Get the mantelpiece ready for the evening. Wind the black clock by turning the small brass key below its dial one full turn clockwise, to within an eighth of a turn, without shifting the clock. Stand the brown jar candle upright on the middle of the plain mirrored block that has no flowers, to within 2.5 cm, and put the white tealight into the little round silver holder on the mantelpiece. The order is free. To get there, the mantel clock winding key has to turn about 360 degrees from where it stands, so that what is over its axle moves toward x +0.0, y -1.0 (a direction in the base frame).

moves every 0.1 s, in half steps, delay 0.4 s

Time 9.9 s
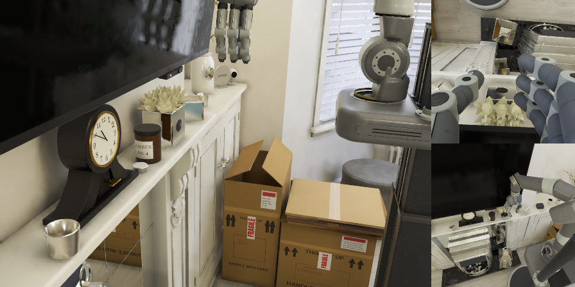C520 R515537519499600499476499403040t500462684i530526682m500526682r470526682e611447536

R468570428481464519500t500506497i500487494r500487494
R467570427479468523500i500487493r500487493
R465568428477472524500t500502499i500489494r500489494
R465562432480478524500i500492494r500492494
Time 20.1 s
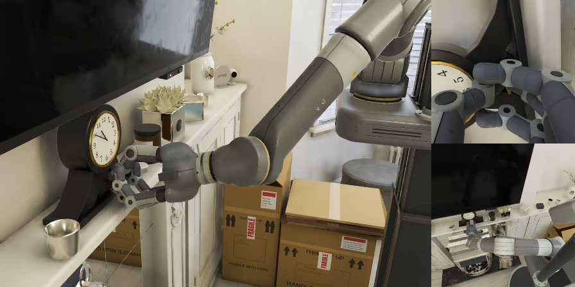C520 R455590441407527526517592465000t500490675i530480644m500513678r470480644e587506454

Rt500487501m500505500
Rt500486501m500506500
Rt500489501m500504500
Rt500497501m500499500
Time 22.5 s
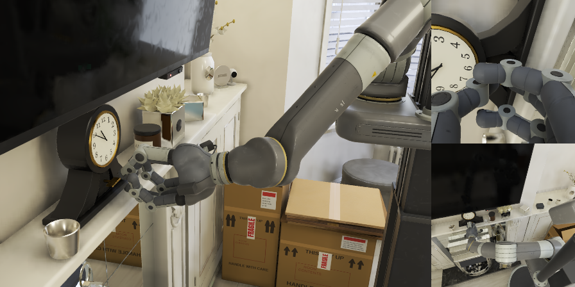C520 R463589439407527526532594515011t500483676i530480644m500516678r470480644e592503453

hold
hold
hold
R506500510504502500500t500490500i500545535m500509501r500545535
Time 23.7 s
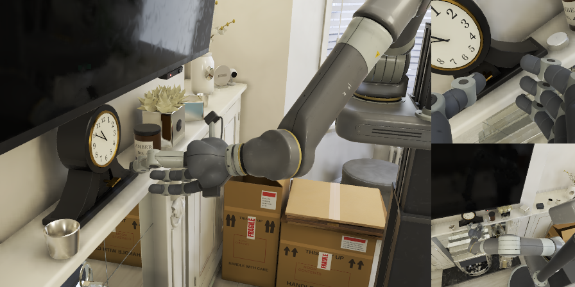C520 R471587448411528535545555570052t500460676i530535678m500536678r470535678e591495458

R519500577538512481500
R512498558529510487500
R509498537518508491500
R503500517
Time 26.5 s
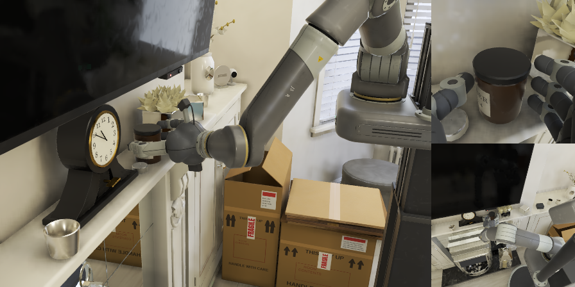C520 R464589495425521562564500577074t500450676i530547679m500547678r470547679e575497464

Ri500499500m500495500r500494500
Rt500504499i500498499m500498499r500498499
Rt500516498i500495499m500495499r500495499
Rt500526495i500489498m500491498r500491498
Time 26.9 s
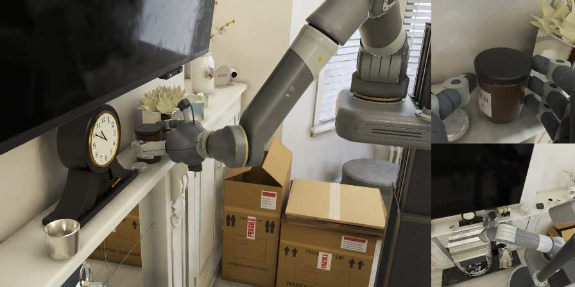C520 R464589495425521562564500577064t500454676i530542679m500542678r470542679e575497464

Rt500527494i500487498m500489498r500489498
R503496501t500527493i500486497m500487497r500487497
R503490498i500485497r500486497
R504484495
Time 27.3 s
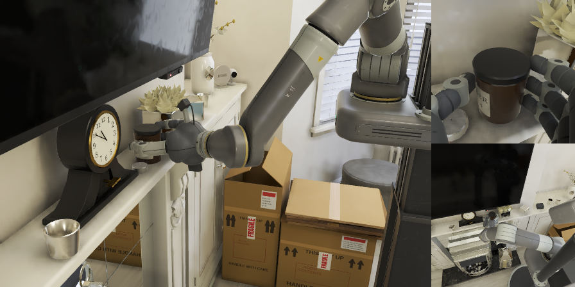C520 R464589495425521562564500577062t500454676i530540678m500539678r470539678e575497464

R505482497
R506486499
hold
R500498500
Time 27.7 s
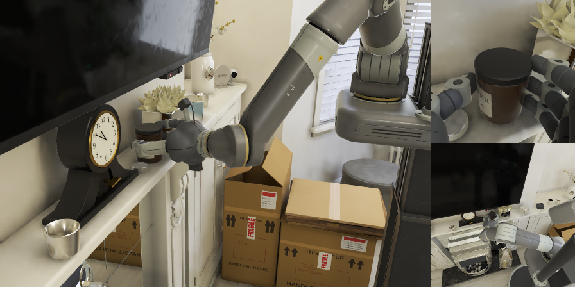C520 R464589495425521562564500577060t500457676i530540678m500540678r470539678e575496464

hold
hold
R518496498500498500500
R537494496
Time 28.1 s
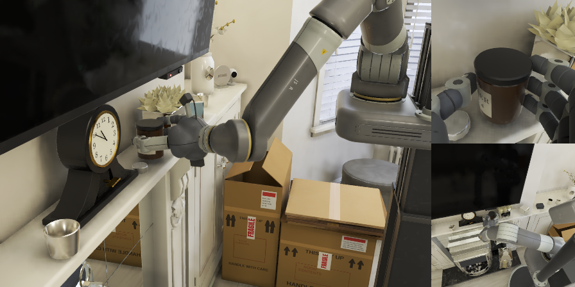C520 R465586494425521562564500577060t500457676i530540678m500539678r470539678e576494465

R567488501501496502500
R588486514501496502500
R592482535500498500500
R583480559500502500500
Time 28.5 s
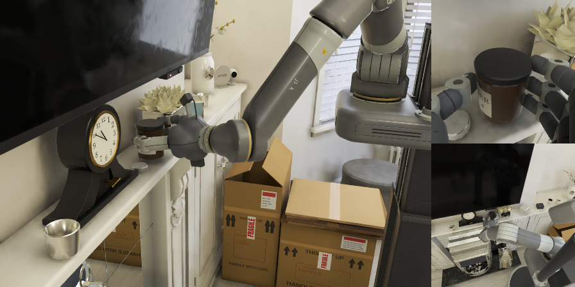C520 R466586494424521562563500577060t500457676i530540678m500539678r470539678e577493465

R567480578500506500500
R553480590502510499500
R543480596502512499500
R537480599500512500500
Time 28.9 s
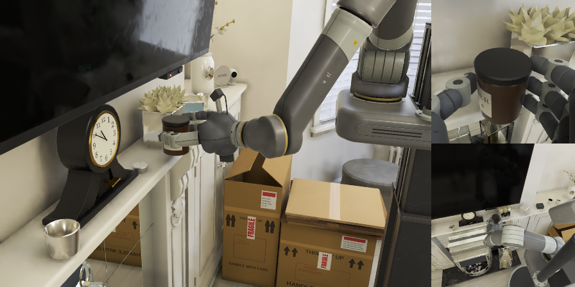C520 R483583497422520560561500579060t500457676i530540678m500539678r470539678e588485466

R530480602500514500500
R523480603500514500500
R516480603500514500500
R512478603501514502500
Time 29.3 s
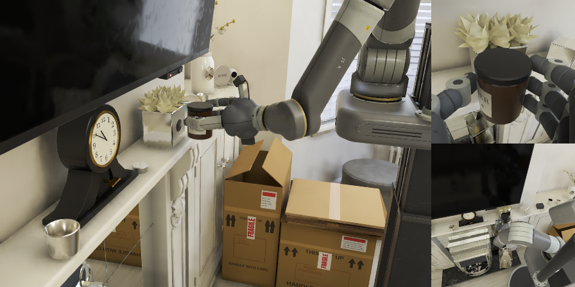C520 R496579516426521564565500576060t500457676i530540678m500540678r470539678e593477472

R503478604501512502500
R493478603501510502500
R482480600501508502500
R473482594
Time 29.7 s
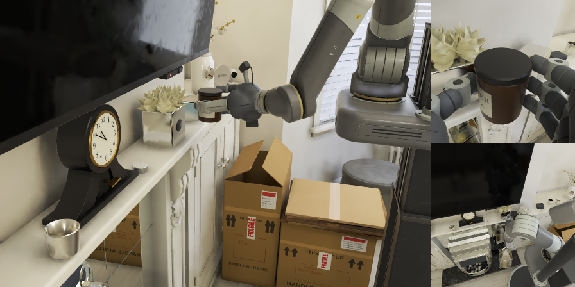C520 R502575539432521570572500570060t500457676i530540678m500540678r470539678e591472478

R467486584500496500500
R460492572500490500500
R458498561500488500500
R459504551500486500500
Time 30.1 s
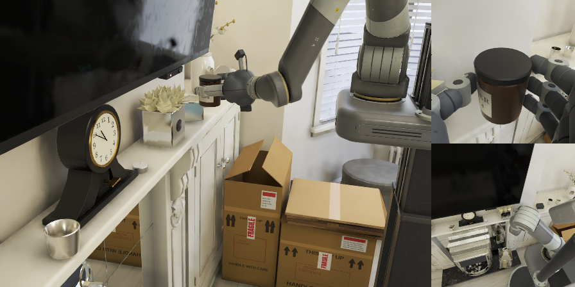C520 R500570562437520575577501564060t500457676i530540678m500540678r470539678e583470485

R463506539499486498500
R472506527499488498500
R484502512
R496500500
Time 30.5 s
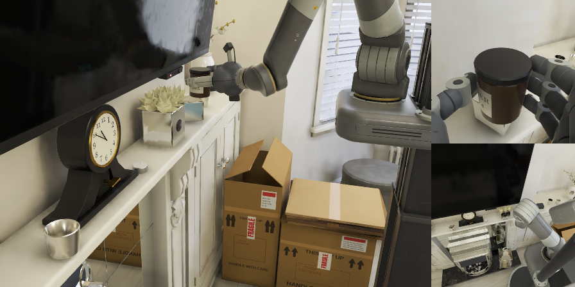C520 R492569579434520572574501568060t500457676i530540678m500540678r470539678e572470493

R500498496500498500500
hold
R501500502
hold
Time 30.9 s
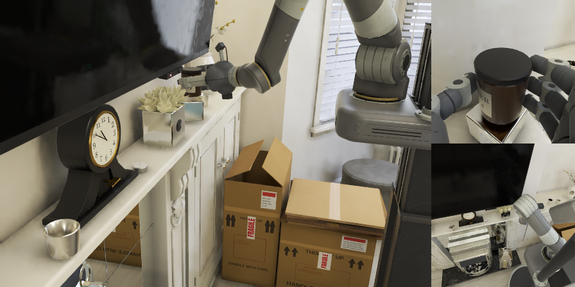C520 R485570586429521567568500573060t500457676i530540678m500540678r470539678e565471498

hold
R498506501
R498512504
R498514504
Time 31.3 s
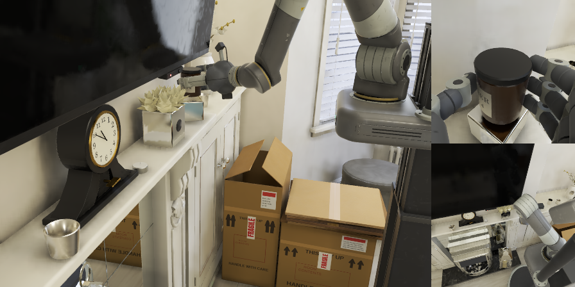C520 R485570585428521566568500574060t500457676i530540678m500540678r470539678e565471498

R499514503
R501508502
R500502500
hold
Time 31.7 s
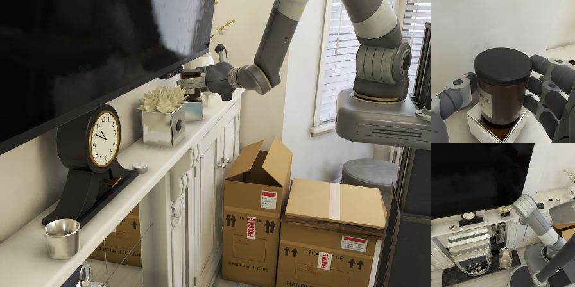C520 R485571586428521566568500574060t500457676i530540678m500540678r470539678e564473498

hold
R500500500
hold
hold
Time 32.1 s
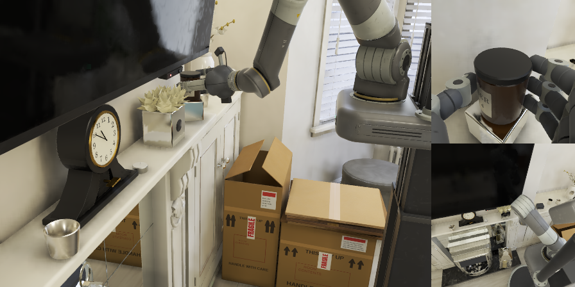C520 R485573586428520566568500574060t500457676i530540678m500539678r470539678e562474497

hold
Rt500516497i500491499m500492499r500492499
Rt500503500i500498500m500499500r500499500
Rt500499500i500501500m500501500r500501500
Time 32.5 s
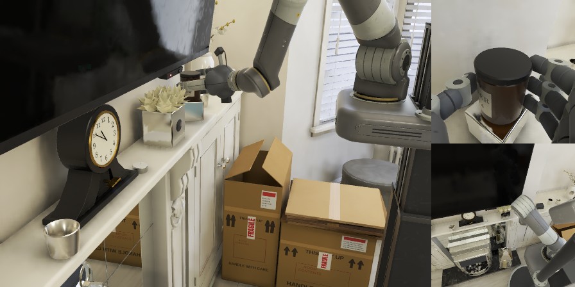C520 R485573586428521566568500574060t500457676i530540678m500540678r470539678e562474497

Rt500498500i500502500m500502500r500502500
Rt500497500i500503500m500503500r500503500
Rt500494500i500507500m500507500r500507500
Rt500491500i500509500m500509500r500509500
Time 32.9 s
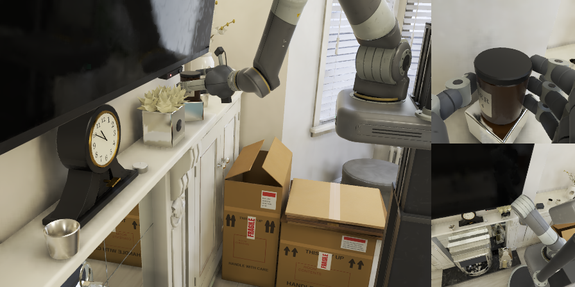C520 R485573586428521566568500574061t500456676i530540678m500540678r470540678e562474497

Rt500494500i500507500m500507500
Rt500497500
hold
R505500497500502500500
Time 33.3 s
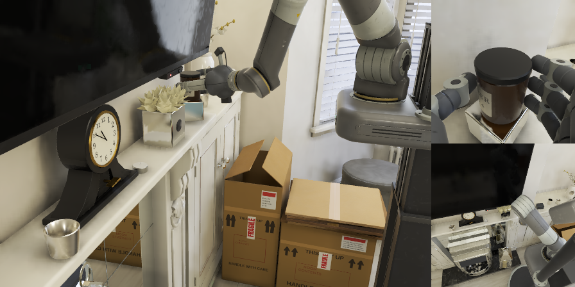C520 R485573586428521566568500574068t500453676i530544678m500544678r470543678e562474497

R515500486500508500500
R528496469502514499500
R545494451502520499500
R554494446500524500500
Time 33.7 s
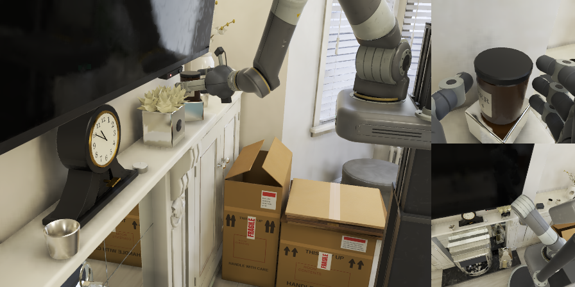C520 R485573586428521566568500574080t500447676i530550678m500550678r470550678e562474497

R545496456500522500500
R530498472500514500500
R513500490500508500500
hold
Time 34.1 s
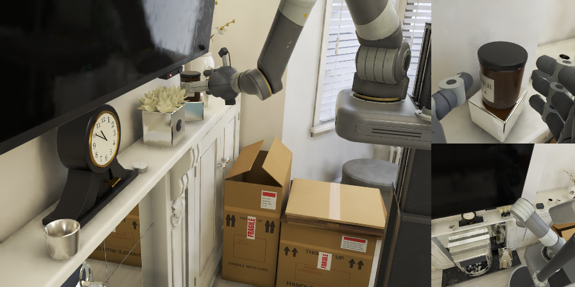C520 R491573580435521573574500567080t500447676i530551678m500550678r470550678e569474490

hold
hold
Rt500514500i500488500m500489500r500488500
Rr500494503
